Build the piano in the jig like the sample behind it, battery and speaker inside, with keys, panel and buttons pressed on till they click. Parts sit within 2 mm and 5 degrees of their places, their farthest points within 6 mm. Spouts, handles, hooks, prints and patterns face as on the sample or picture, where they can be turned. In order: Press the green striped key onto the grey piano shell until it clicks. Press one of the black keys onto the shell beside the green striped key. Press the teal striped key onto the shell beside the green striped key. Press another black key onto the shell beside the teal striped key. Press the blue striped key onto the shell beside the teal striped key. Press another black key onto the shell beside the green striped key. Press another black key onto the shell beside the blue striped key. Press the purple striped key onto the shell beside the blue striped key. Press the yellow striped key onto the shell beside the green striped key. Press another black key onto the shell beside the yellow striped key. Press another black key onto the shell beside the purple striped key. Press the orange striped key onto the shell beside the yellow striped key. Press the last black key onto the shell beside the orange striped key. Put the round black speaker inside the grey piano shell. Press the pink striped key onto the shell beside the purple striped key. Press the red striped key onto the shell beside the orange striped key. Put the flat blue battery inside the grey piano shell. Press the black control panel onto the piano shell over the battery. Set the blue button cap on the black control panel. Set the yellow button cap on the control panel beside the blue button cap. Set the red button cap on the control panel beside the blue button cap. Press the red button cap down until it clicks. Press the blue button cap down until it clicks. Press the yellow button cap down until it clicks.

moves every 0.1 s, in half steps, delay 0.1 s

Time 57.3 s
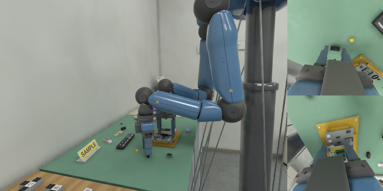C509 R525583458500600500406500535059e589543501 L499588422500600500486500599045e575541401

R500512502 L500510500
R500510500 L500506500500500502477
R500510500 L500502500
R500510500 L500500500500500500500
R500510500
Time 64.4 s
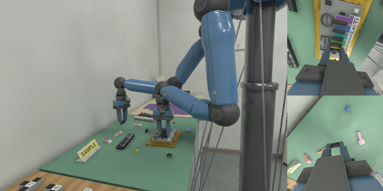C509 R465579509499600500574500567031e545527507 L522585459500600500593500464038e566542394

R500498500 L500494500
L496482499500496500500
L486472501500490500500
L460476504500470500500
L427488505500448500500
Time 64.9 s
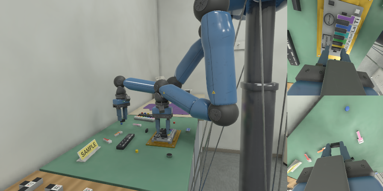C509 R465577509500600500574500567031e545527507 L520582459500600500595500468039e566542396

L397498507500428500500
R500502500 L377500509500412500500
R505500497500504498500 L368500509498406500500
R518500491500510500500 L367500510498404500500
R549500480500524500500 L375498510500410502500
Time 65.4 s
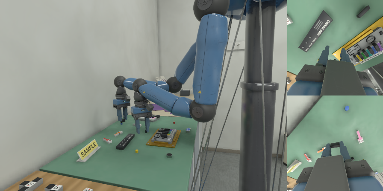C509 R466577509500600500575500566031e545527507 L492581461501600500593499538039e551542412

R581500468500538500500 L391498508500422502500
R606500460500548500500 L425498504500444502500
R621500454500556498500 L457498502500466502500
R628498450500560498500 L482498502
R628500450500560500500 L494498501499496502500
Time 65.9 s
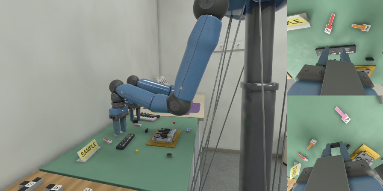C509 R488578500500600500594500534031e566538504 L466581463501600500553499585039e533538421

R626504451500560498500 L500500502
R624506451500560498500
R611514457500554498500
R594522463498546499500
R560520477498530500500
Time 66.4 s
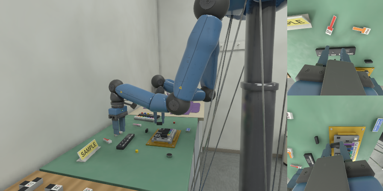C509 R522579487500600501598500479031e596543506 L466581463500600500551500586039e532538422

R530512489500514500500
R511506495500506498500
hold
hold
hold
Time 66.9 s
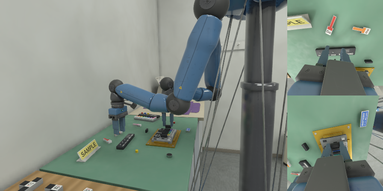C509 R531582484500600500593500464031e604543509 L466581463500600500551500586039e533538422

hold
hold
R501500498
L502498500
R501498498
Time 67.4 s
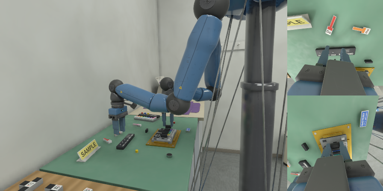C509 R531582483500600500593500464031e604543509 L466581463500600500551500586039e533538422

R502498500 L502500500
hold
hold
R498504500
R499508502
R498510500
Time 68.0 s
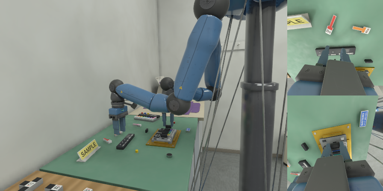C509 R531582483500600500593500464031e604543509 L466581463500600500551500586039e533538422

R498510499
R500510498
R500510500
R500510500
R500512500
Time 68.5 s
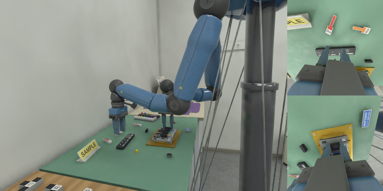C509 R531585483500600500593500464031e605543509 L466581463500600500551500586039e533538422

R500516500
R500518500
hold
hold
R500510500500500500510 L497500503500500500534
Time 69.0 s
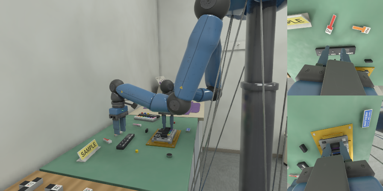C509 R531585483500600500593500464031e605543509 L467580463500600500551500586039e533538422

R500504502500500500508 L497500505
R500502500 L497500511
L498498517
L497498521
L497500523
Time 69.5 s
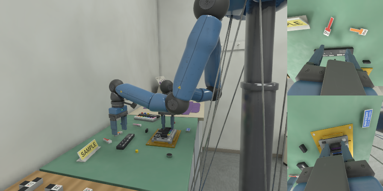C509 R531586483500600500593500464039e605543509 L466580466499600500551500586073e532537423

R500498500 L495500524
R500494502500498500500 L495500524
R499482502500492500500 L498500525
R493472506500482500500 L496498526
R487478515500462500500 L496498526
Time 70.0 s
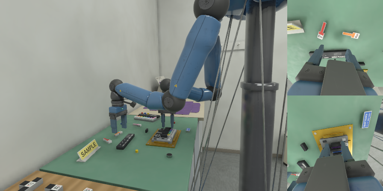C509 R531583484500600500595500469039e604543509 L465581473500600500551501586073e529535426

R481488523500440500500 L496500526
R474496529500428500500 L496500526
R471500532500420500500 L495500524
R471500532500416500500 L495500524
R471500532502416500500 L496500526
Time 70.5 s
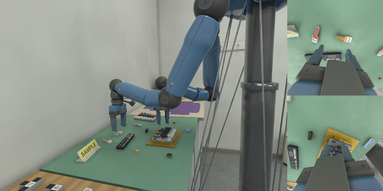C509 R524581491500600499595500531039e600543507 L463581480500600500551501586073e526533431

R473500531502418500500 L496504526
R472500529500418500500 L495510524
R476500528500426500500 L497520521
R479498524500438502500 L498528517502500500500
R487498515500460502500 L498524511
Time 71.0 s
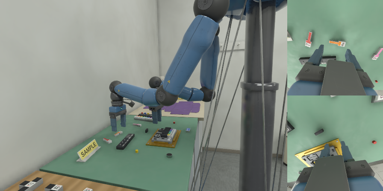C509 R517581499500600500549500587039e594543506 L462584486500600500551500586073e524531435

R494500508500480500500 L499514506
R499500502500492500500 L501506504
hold
hold
hold
L500504498500502500500
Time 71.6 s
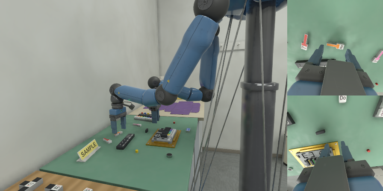C509 R515581501500600500535500594039e592543506 L462587488500600500551500586073e523530436

L500510498
L500516500500502500500
L500518500
L500514500
L500508500
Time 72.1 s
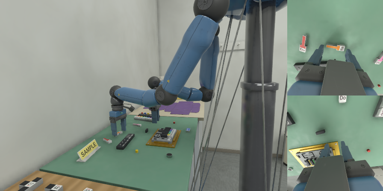C509 R515581501500600500536500593039e592543506 L462590487500600500553500585073e523530436

L500504500
hold
hold
L500498500500500500477
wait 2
L502500500
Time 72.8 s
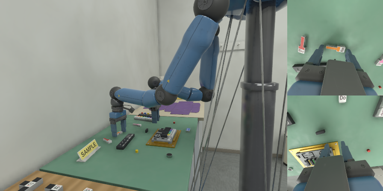C509 R515581501500600500536500593039e592543506 L462591487500600500552500585073e523530436

hold
hold
hold
hold
R500500500500500500506 L501490498500502500500
L507476496500504500500
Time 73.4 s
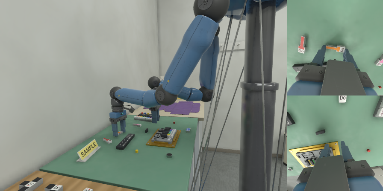C509 R515581501500600500536500593039e592543506 L462591487500600500553500585059e523530436

L523454486500516500500
R500498498 L547440474500532500500
L573454460500546500500
L593474449498558499500
L601490442498564499500
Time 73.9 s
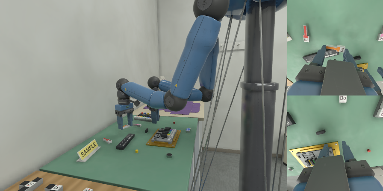C509 R515581501500600500536500593045e592543506 L475580480499600501574500567059e532535429

L601498443500566498500
L601500442500568498500
R498500500 L603502442500568500500
R488504495500498500500 L603502442500566500500
R474510488500496500500 L601502442498566499500
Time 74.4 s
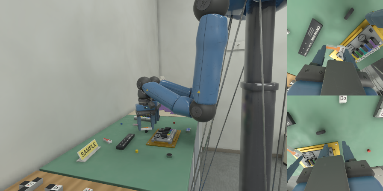C509 R515581501500600500535500594045e592543506 L503579464499600501600500509059e554543411

R453520474500494500500 L590508447498560499500
R437530468502492500500 L574514457500548500500
R446524474500494500500 L549514472500532500500
R470514485500496500500 L523510486500516498500
R486506495 L509504496
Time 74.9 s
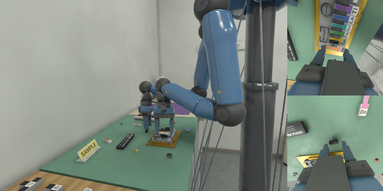C509 R502587494501600500530500595045e581542504 L522581453500600500594500465059e569541392

hold
L500500502500500500500
R502500500 L500500500
hold
R500502500 L500504500
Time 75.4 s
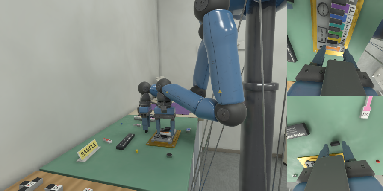C509 R501587494500600500530500595045e579541504 L523582453500600500593500464059e570541391

R500506500 L500508502
R502510501 L500510502
R502510501 L500512502
R502508500 L500512502
R500506500498500500477 L500512502
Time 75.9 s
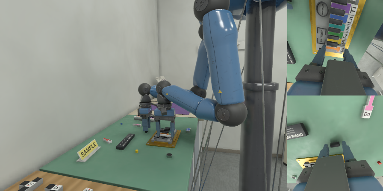C509 R501589494500600500530500596045e580541504 L523584453500600500593500464059e570541391

L502510500
L502508500
L500510500
L500512500
L500514500
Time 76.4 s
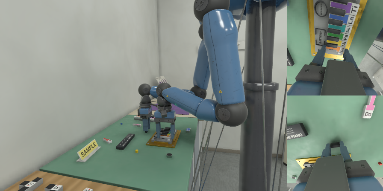C509 R501590494500600499530500596031e580541504 L523587453500600500593500464059e570541390

L500516500
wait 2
R498500500
hold
R496500501
hold
